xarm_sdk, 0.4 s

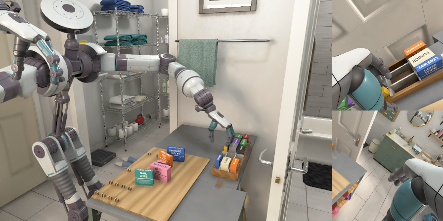R 405 -563 1390, 0 0 -100, 100 0 0, 119, tips 21 -14 152, 30 130 154, 6 130 155. L 833 167 937, -4 0 -100, -99 11 4, 61, tips 21 -17 153, 34 -98 155, 9 -99 154. Base. Camera 951 -1081 1490, -31 90 -29, 95 32 -1
right.set_servo_cartesian([405.4, -562.7, 1390.1, -179.9, -0.2, 90.0])
right.set_gripper_position(850)
right.move_thumb(21.3, -13.6, 151.9)
right.move_index(30.0, 129.6, 153.6)
right.move_middle(5.7, 130.2, 154.5)
left.set_servo_cartesian([832.9, 167.5, 936.5, 177.5, 0.0, -96.1])
left.set_gripper_position(437)
left.move_thumb(21.3, -17.1, 153.0)
left.move_index(34.0, -98.2, 154.6)
left.move_middle(9.3, -99.1, 154.3)
base.move(0.0, 0.0, 0.0)

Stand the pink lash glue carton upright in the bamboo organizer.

right.set_servo_cartesian([405.2, -562.7, 1390.3, -180.0, -0.2, 90.0])
left.set_servo_cartesian([753.7, 95.9, 937.0, 178.0, 0.1, -95.0])
left.set_gripper_position(439)
left.move_thumb(21.2, -17.5, 153.7)
left.move_index(34.0, -98.4, 154.6)
base.move(-0.1, 0.1, 0.0)
